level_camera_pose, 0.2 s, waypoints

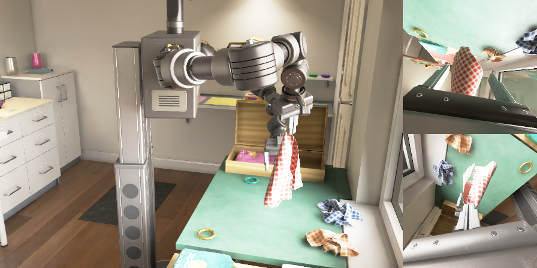R 283 371 1201, 9 92 38, -90 24 -36, 2. L 293 565 1348, -7 57 -82, 100 0 -8, 90. Base. Camera 742, 0 31 95, 100 -1 0
R571593550509592538410524464002 L573641587493557418600500492090 B500500500

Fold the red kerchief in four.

R571593550509593537418528450003
